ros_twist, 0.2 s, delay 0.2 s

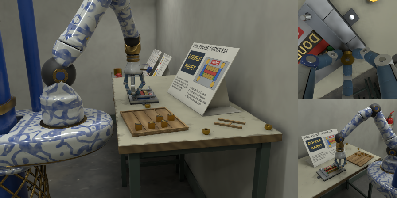R 336 314 50, 0 -1 -100, -94 -33 0, 22, tips 0 -19 147, 17 9 147, -16 10 148. Base. Camera 236 -938 359, 13 96 -26, 99 -14 -2

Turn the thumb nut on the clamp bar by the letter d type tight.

twist: {linear: {x: 0.000, y: -0.003, z: 0.001}, angular: {x: 0.00, y: 0.00, z: -2.06}}
gripper: {position: 0.003}
thumb: {thumb_x: 0.000, thumb_y: 0.051, thumb_z: -0.032}
index: {index_x: -0.064, index_y: -0.035, index_z: -0.055}
middle: {middle_x: 0.055, middle_y: -0.035, middle_z: -0.056}
cmd_vel: {linear: {x: 0.000, y: 0.000}, angular: {z: 0.00}}
